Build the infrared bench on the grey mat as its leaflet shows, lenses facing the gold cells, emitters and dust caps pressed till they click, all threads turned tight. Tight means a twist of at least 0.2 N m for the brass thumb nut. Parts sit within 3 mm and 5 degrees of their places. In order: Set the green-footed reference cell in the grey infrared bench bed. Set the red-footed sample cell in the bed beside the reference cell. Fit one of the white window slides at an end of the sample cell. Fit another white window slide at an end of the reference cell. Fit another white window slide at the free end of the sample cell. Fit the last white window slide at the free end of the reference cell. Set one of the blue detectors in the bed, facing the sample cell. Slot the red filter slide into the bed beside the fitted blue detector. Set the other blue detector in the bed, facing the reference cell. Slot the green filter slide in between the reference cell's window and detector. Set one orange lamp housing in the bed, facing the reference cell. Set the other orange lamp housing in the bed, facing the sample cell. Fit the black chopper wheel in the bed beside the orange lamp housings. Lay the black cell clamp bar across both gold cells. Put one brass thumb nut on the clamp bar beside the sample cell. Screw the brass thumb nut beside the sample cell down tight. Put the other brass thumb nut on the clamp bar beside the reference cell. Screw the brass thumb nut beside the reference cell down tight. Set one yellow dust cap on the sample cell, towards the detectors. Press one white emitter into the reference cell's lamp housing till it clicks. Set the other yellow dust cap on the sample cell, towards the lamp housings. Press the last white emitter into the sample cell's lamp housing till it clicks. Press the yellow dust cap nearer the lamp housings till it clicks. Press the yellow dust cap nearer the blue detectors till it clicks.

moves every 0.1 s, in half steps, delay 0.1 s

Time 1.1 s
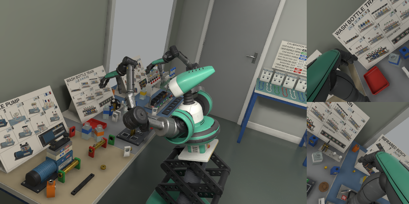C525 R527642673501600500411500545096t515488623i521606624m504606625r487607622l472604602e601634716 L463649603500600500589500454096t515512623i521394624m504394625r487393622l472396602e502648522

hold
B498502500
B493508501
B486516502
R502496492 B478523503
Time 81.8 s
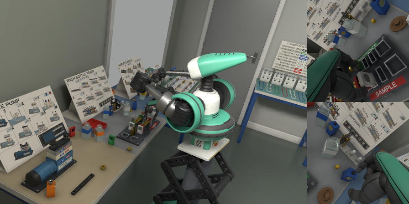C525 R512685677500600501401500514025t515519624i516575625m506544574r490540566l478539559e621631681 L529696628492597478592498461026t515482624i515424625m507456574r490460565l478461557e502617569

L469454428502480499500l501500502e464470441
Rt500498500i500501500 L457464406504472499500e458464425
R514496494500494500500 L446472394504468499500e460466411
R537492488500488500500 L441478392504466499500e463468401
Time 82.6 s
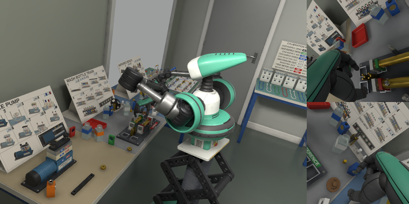C525 R529686672499600501400499493027t515517624i516576625m506544574r490540566l478539559e638632680 L506683589502599485600499506027t515482624i515424625m507456574r490460566l479461559e488605530

R562554483499478498500 L406494415504458501500
R533550489501488498500 L400496424504458501500
R512534495 L393498432505460504500
R502514499 L388500441505460504500
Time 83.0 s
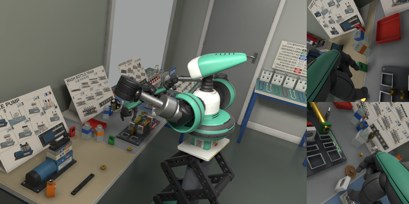C525 R537696670499600501402500482027t515517624i516576625m506544574r490540566l478539559e644635678 L485682573505599490594499535027t515482624i515424625m507456574r490460566l479461559e487610507

L385502451503458503500
L382504460503458505500
L378506469505460506500
L375508477505462506500
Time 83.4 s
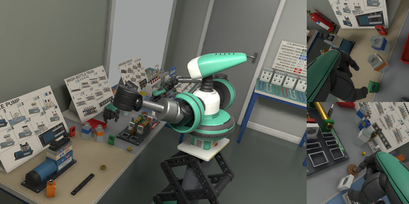C525 R538696670500600501402500483027t515517624i516576625m506544574r490540566l478539559e644635678 L464683566505600494582499558027t515482624i515424625m507456574r490460566l479461559e488615500

R500500500 L377510486503462505500e490502533
L376512496502464507500e486502554
L376516502502466507500e484508568
L379522507502466507500e486520581
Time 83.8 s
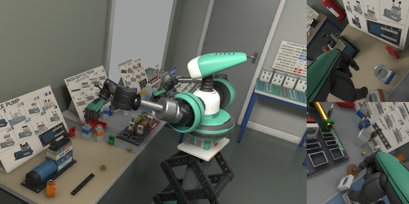C525 R538696670500600501402500483027t515517624i516576625m506544574r490540566l478539559e644635678 L438685564504600498563499577027t515482624i515424625m507456574r490460566l479461559e485616510

L394528512502472507500e489524584
L417534513502478507500
L447540509500486506500
L478544504
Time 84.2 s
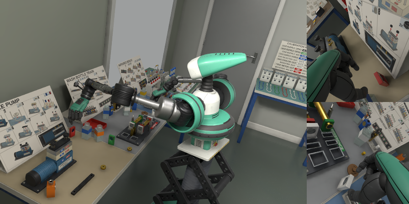C525 R537697670500600501402500483027t515517624i516576625m506544574r490540566l478539559e644635678 L417693566501600500547500588027t515482624i515424625m507456574r490460566l479461559e483623526

L494536500
hold
hold
hold
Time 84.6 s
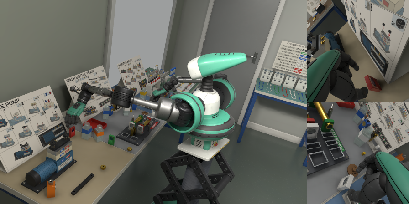C525 R538696670500600501402500483027t515517624i516576625m506544574r490540566l478539559e644635678 L417697566500600499546500589027t515482624i515424625m507456574r490460566l479461559e483625528

hold
hold
R501516496
R502530492498500499500
R502536494
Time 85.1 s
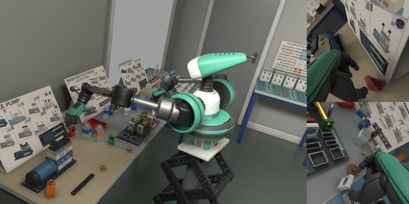C525 R538700669500600500402500483027t515517624i516576625m506544574r490540566l478539559e644636678 L417697566500600499547500589027t515482624i515424625m507456574r490460566l479461559e483625528

R501530498
R500518500
hold
hold
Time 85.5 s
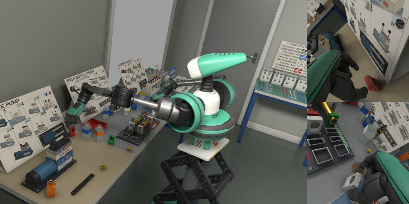C525 R538704669500600500402500483027t515517624i516576625m506544574r490540566l478539559e643637678 L416697566500600499546500589027t515482624i515424625m507456574r490460566l479461559e483625528

hold
Rt500506500i499495500
Rt500510500i499490500
Rt500505500i500496500
Rt500499500
Rt500504499i501494499
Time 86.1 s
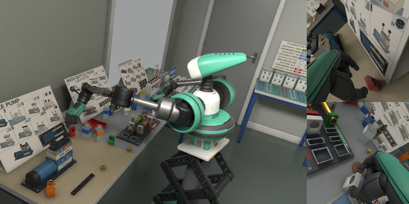C525 R538704669500600500402500483019t515523624i515571625m506544574r490540566l478539559e643637678 L416697566500600499546501589027t515482624i515424625m507456574r490460566l479461559e483625528

Rt501513497i502486497m500500497r500500498l501500498
Rt502520495i503480494r500500497
Rm500500497r500500497l501501497
Rm500500497r500500497
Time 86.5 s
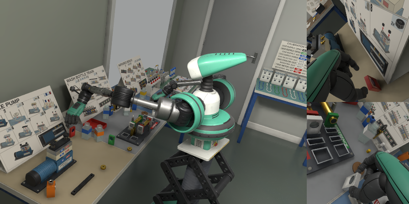C525 R538704669500600500402500483016t515524624i516568625m506544571r490540563l479539557e643637678 L416697566500600499547501589027t515482624i515424625m507456574r490460566l479461559e483625528

Rt502519495m500500497r500500497l501500498
Rm500500497r500500497l500500498
hold
Rm500500497r500501497l500500498
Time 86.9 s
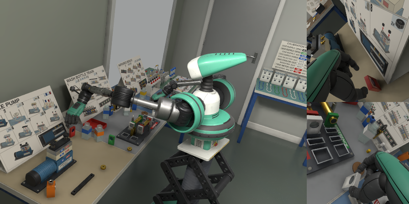C525 R538704669500600500402500483016t515524624i516568625m506544567r490540560l479540554e643637678 L416697566500600499547501589027t515482624i515424625m507456574r490460566l479461559e483625528

hold
R500486500m500500497r500501498l500501498
R500462500
R499432498500502500500i501482495m500501498r499501499
R497406491500504500500
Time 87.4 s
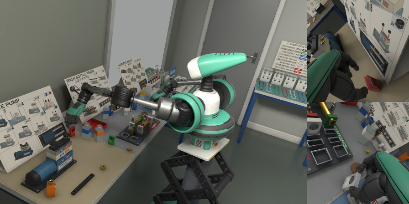C525 R538699669500600500401500483017t515524624i516568625m507544564r490541557l478541552e645636678 L416697567500600499547501589027t515482624i515424625m507456574r490460566l479461559e483625528

R486396477500510500500r500501499l500501499e493470502
R472404454500522500500
R456424432499532498500
R446446417498540499500 L500500500
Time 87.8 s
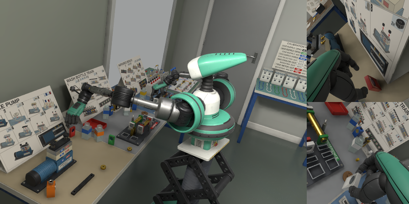C525 R534679662500600500400500494017t515524624i515568625m506545563r490542556l478542551e639630679 L417697566500600499546501589027t515482624i515424625m507456574r490460566l479461559e483625528

R440470407500544500500
R440492402500546500500e381474500
R444514410498542499500e381484493
R452536425498536499500e393496487
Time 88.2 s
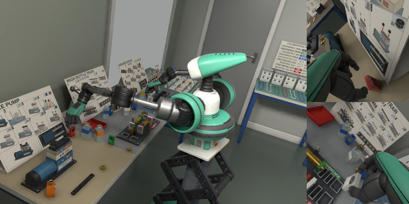C525 R522674643501600500403501525017t515524624i515568625m506545563r490542556l478542551e616625680 L416697567500600499546501589027t515482624i515424625m507456574r490460566l479461559e483625528

R468564448498526499500e419518486
R485576474499514502500e459528492
R500582494e484536497
R502566499e494530498
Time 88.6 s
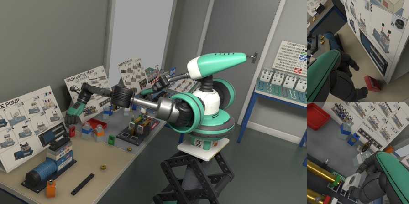C525 R516688634501600499408502540017t515524624i515568625m506545563r490542556l478542551e605630678 L416697566500600499546500589027t515482624i515424625m507456574r490460566l479461559e483625528

R502544499
R500518500
hold
hold
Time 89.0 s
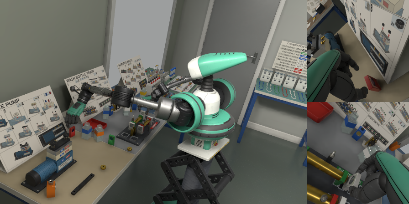C525 R516696634501600499408501540017t515524624i515568625m506545563r490542556l478542551e605633678 L417697566500600499546500589027t515482624i515424625m507456574r490460566l479461559e483625528

hold
R499500498
R495502494500498500500
R493504494500496500500
R497506497t500519495r499501499
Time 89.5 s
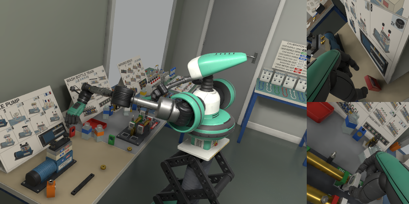C525 R515696633501600499408501539017t515524624i515568625m506545563r490542556l478542551e604634678 L417697566500600499547500589027t515482624i515424625m507456574r490460566l479461559e483625528

R501510498
R500510500
R500510500
R500510500
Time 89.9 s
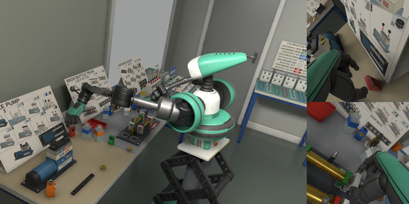C525 R515698633501600499408501539017t514525624i515568625m506545563r490543556l478542551e604635677 L417697567500600499547501589027t515482624i515424625m507456574r490460566l479461559e483625528

R501510498
R501510498
R500510500
R502510501
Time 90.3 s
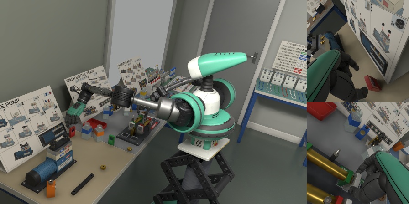C525 R515701633501600499408501539017t514524624i515568625m506545563r490543556l478542551e603636677 L417697566500600499546500589027t515482624i515424625m507456574r490460566l479461559e483625528

R502510501
hold
R500500500
hold
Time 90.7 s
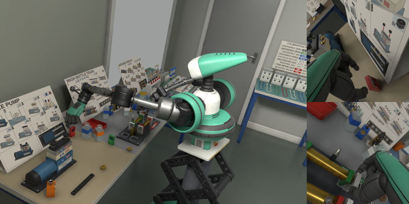C525 R515701633501600499408501539017t514525624i515568625m506545563r490543556l478542551e603636677 L417697566500600499546500589027t515482624i515424625m507456574r490460566l479461559e483625528

hold
hold
hold
hold
Rt502515496i503485496 L498510512
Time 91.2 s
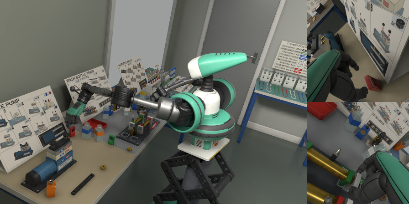C525 R515701633501600499408501539017t514524624i515568625m506545563r490543556l478542551e603636677 L417697566500600499547500589027t515482624i515424625m507456574r490460566l479461559e483625528

Rt501506499i501494499 L497524522502502501500
Rt500499500i500501500 L499536518
L498538506
Rt500499500i500502500 L500526500
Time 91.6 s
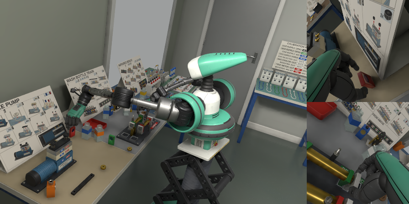C525 R515701633501600499408501539020t514523624i515570625m506545563r490543556l478542551e603636677 L416704570500600500547500588027t515482624i515424625m507456574r490460566l479461559e483629532

Rt500498500i500502500
Rt500496500i500504500
Ri500503500
R500494500t500498500i500502500m500499505r500499502l500499501 Lt500498500i500502500
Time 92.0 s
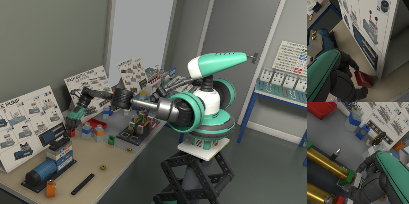C525 R515701633501600499408501539025t514519624i515573625m506545563r490543556l478542551e603636677 L416705570500600500547500588027t515482624i515424625m507456574r490460566l479461559e483630532

R500476500i500501500m500499506r500498506l501498505 Lt500492500i500508500
R499454504i500502500m500500507r500499504l500498504 Lt500498500i500502500
R497440518500496500500m500500506r500499507l501499506 Lt500492499i501508499m500500498r500500498l500500499
R491440537500490500500m500500505 Lt500498500i500503500m499500500r499500500l500501500
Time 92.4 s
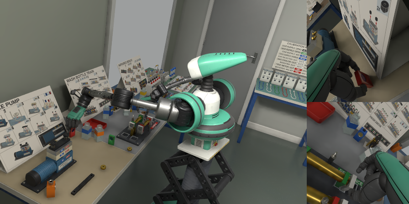C525 R514693634501600499407501538026t514519624i515575625m506544571r490541561l478540556e605633678 L416705570500600500547500588019t515477624i515429625m507456574r490460566l479461559e483629532

R482450566500484500500t501500500r500499504l501500503 Lt500501500i500504500r500500501
R473464590500478500500r500500502e535480508 Lt501495499i501505499r500500501
R469478603500476500500m500500501l500500501 Lt501487497i502512497m500500497r500500497l501499498
R470490608502474501500 L500496500t502480495i503517495
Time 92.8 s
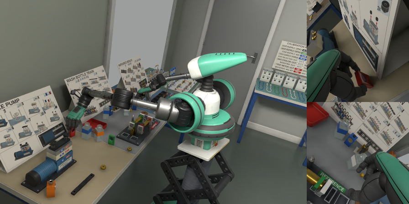C525 R509685651501600499403501524026t515519624i515576625m506544574r490540566l479539559e611629679 L416705570500600500547500588017t515476624i516431625m506456573r490460565l479461559e483630532

R470500608502474501500 L500472500i502516495m501500497r500500497l501500497
R471510604502474501500 L502444501t502481495i502518495m500500497r500500497l500500498
R472524598501476502500 L508412502500504500500m500500497l500500498e503450482
R477538589501478502500 L519394506500508500500m500500497r500500497l500500498
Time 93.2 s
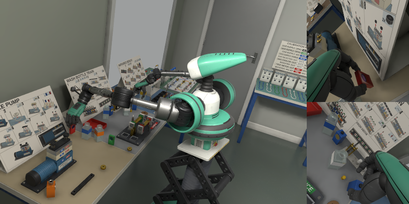C525 R502687673501600499400501506026t515519624i515576625m507544574r490540566l478539559e611632679 L417695570500600500548500588016t515475624i516431625m506456569r490460562l479461556e483624529

R485540562502484501500 L543394515500518500500m500500497r500500497l501499498
R492540533502490501500 L569410527499528498500
R497526511 L588430533498538499500m500500497r500499497l500499498
L603448539500544500500e513462452
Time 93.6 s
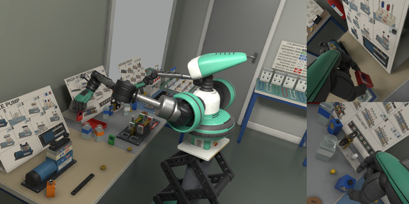C525 R500695683501600499400501497026t515519624i515576625m507544574r490540566l478539559e607637678 L429675575499600500564500577016t515475624i516431625m506456565r490460559l479460553e485613519

L611466542501548498500e512470460
L613480542499548498500m500499498r500499499l500499499e511476472
L613494542499548498500
L606504543501546498500
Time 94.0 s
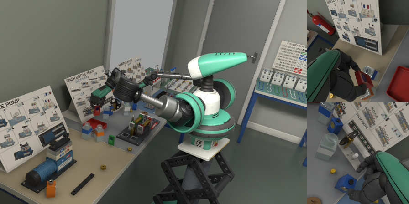C525 R500695682500600500400500497026t515519624i515576625m507544574r490540566l478539559e608637678 L453670583499600500586501551016t515475624i516431625m506455563r490459557l478459552e487608512

L584520532501536498500r499499499
L554526521501524498500
L526520510501512498500
L509508505
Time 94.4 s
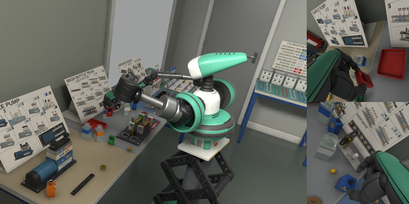C525 R500695682500600500400500497026t515519624i515576625m507544574r490540566l478539559e607637678 L466674588500600500594500533016t515475624i516432625m506455562r490458556l478458551e487609512

hold
hold
R502516501
R504536501500502500500
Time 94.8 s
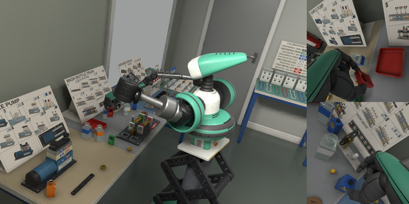C525 R500696682500600500400500498026t515519624i515576625m507544574r490540566l478539559e607638678 L466674588500600501594500533016t515475624i516431625m506455562r490458556l478458551e487609512

R502542499
R500534500 L500498500
R501520498
hold
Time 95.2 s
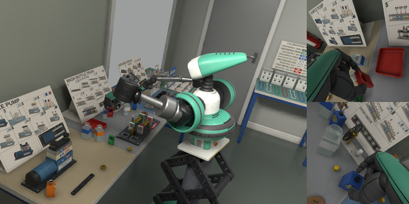C525 R500703682500600500400500498026t515519624i515576625m507544574r490540566l478539559e607641678 L466674588500600501594500533016t515475624i516431625m506455562r490458556l478458551e487609512

R502500501
hold
Rt500502500i500497500
Rt500508500i500492500
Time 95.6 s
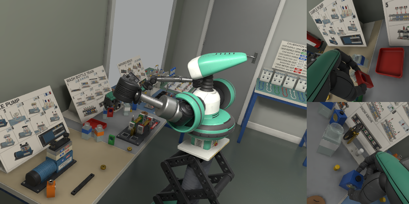C525 R500704682500600500400500498025t515519624i515575625m507544574r490540566l478539559e607641678 L466674588500600501594500533016t515475624i516431625m506455562r490458556l478458551e487609512

Rt500502500i500498500
Rt500509498i501491498m500500498r500500499l501500499
Rt500502500i500499500m499500500r501500500l501500500 Lt503481495r500499500
Rt500499501i500501501m500500501
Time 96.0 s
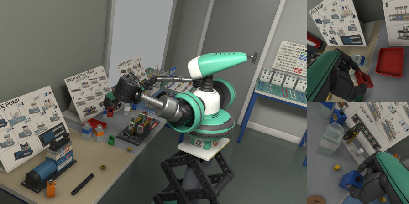C525 R500704682500600500400500498017t515525624i515570625m506544573r490540565l479539559e607641678 L466674588500600501594500533016t515475624i516431625m506455562r490458556l478458551e487609512

Rt501505499i501493499m499500500
Rt501516496i502482495m500500497r499500497l500500497
Rt502522493i503476492
Ri503478493m500500497r500500497
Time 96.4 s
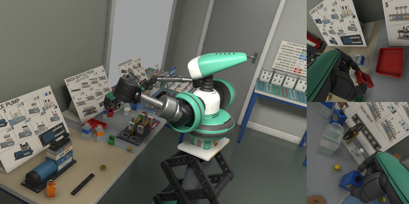C525 R500704682500600500400500498014t515526624i515568625m506544571r490540563l479540557e607641678 L466674588500600501594500533016t516475624i516431625m506455562r490457556l478458551e487609512

Rt502521494m500500497r500500497l501500498
Rm500500497l501501498
Rm500500497r500500497l500501498
hold
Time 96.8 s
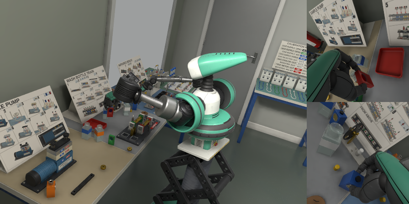C525 R500704683500600500400500498014t515526624i515568625m506544568r490540560l479540555e607641678 L466674588500600501594500533016t516475624i516431625m506455562r490457556l478458551e487609512

R501494498m500500497r500501497l500500498e499490502
R501472498502502501500
R504444495500508500500m500500497r500501498l500501498
R512416487500520500500
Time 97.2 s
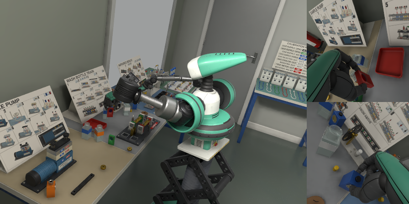C525 R501698682500600500400500501014t515526624i515568625m506544565r490541557l479541552e608637679 L466674588500600501594500533016t516475624i516431625m506455562r490457556l478458551e487609512

R522400475500532500500
R529406467500546500500m500501499r499501499l500501499
R532424462500554500500e520456502
R535442460500558500500e511462499
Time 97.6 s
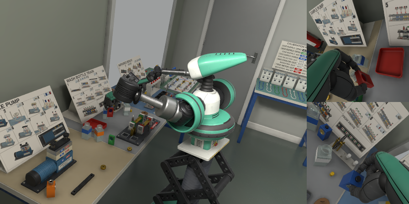C525 R507679675500600500407500536015t515526624i515568625m506545563r490542556l478542551e614628680 L466674588500600501594500533016t516475624i516431625m506455562r490457556l478458551e487609512

R535456460500558500500e505466497
R536468458498558499500
R536474458499558498500
R536482458499558498500
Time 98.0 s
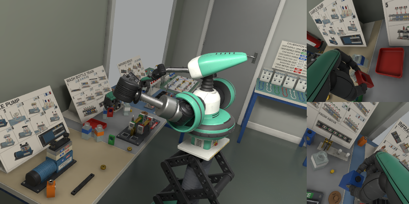C525 R514673668500600500426500567015t515526624i515568625m506545563r490542556l478542551e614623679 L466674588500600501594500533016t516475624i516431625m506455562r490457556l478458551e487609512

R535486460499558498500
R535492460499560498500e463486491
R536496458501560498500e458484487 Le502496501
R536502458501558498500e456490487
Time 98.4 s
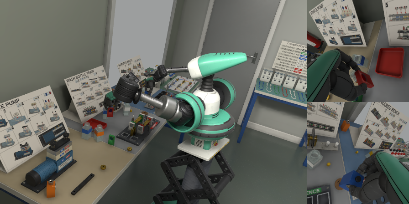C525 R522671659499600500466500594015t515526624i515568625m506545563r490542556l478542551e607620677 L466674588500600501594500533016t516475624i516431625m506455562r490457556l478458551e487609512

R536504457499558498500e455480482
R538516457497558497500e458466479
R536520458499558498500e458454473 Le500500500
R536534458499558498500e457454468
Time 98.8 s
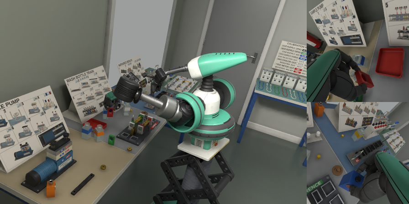C525 R529674651499600499502501600015t515526624i515568625m506545563r490542556l478542551e599614673 L466674588500600500594500533016t516475624i516431625m506455562r490457556l478458551e487608512

R535544460499556498500e458456466
R531566466499550498500e458480473
R525580474499538498500e459516483
R515576486498522499500e471532493
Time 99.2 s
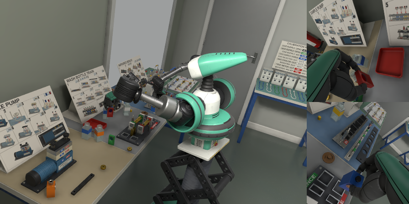C525 R535687644500600499537501593015t515526624i515567625m506545563r490542556l478542551e590610668 L466674588500600501594500533016t516475624i516431625m506455562r490457556l478458551e487608512

R506558495500508500500
R502530501
hold
R501498498
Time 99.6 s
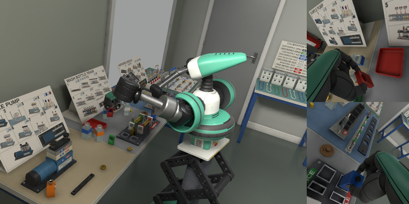C525 R536695644500600499540501592015t515526624i515568625m506545563r490542556l478542551e588614668 L466674588500600501594500533016t516475624i516431625m506455562r490457556l478458551e487608512

hold
hold
hold
R499500502
R501504504498502499500
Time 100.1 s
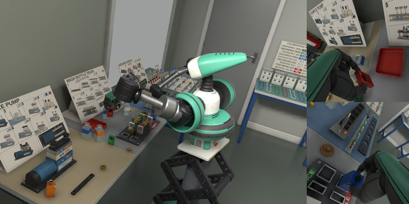C525 R536695644500600499540501592015t515526624i515567625m506545563r490542556l478542551e587614668 L466674588500600501594500533016t516475624i516431625m506455562r490457556l478458551e487608512

R501508504
R501510502
R501510502
R500508500
